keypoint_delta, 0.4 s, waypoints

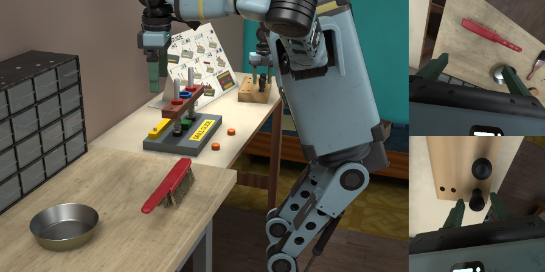R 248 693 2184, -1 100 0, 99 1 16, 52. L -107 381 1212, 0 100 0, -10 0 -100, 110. Base. Camera 786, 0 40 92, 100 0 0

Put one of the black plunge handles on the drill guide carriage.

R500500500508500501491500499 L500500500 B500500500
